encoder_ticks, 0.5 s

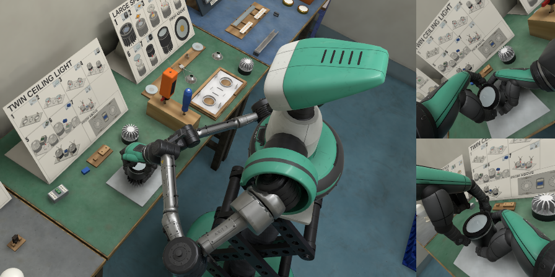R joints 12 21 -44 107 8 -32 82, 447 88 35, 12 85 -52, 99 -13 0, 47, tips 15 14 124, 24 76 125, 6 77 125, -10 43 56, -22 42 51. L joints 55 50 -67 124 36 -71 50, 447 88 85, 0 1 -100, -93 36 1, 57, tips 16 -10 124, 23 -83 125, 5 -82 125, -10 -40 59, -21 -40 54. Torso joints 270. Base. Camera 208 972 1384, 3 -64 -77, -95 -26 18
2182,2283,1545,3268,2143,1688,2977,47,15,14,124,24,76,125,6,77,125,-10,43,56,-22,42,51,2675,2620,1282,3456,2461,1244,2612,57,16,-10,124,23,-83,125,5,-82,125,-10,-40,59,-21,-40,54,270,0,0,2048

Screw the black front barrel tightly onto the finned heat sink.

2184,2283,1544,3265,2145,1692,2976,33,18,55,111,22,54,119,5,60,121,-10,42,56,-21,41,52,2752,2636,1271,3275,3029,1392,1702,43,15,-31,121,23,-70,124,6,-71,123,-10,-41,57,-22,-42,51,270,0,0,2048
